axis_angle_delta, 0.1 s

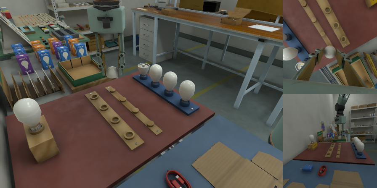R 509 -683 111, 1 -1 -100, 77 -64 2, 55. Base. Camera 813 -87 436, -51 -65 -57, -79 61 0

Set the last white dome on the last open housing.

position: -5.4 0.1 1.1; rotation: 0.28 0.96 -0.02 1.5; gripper: 5.3
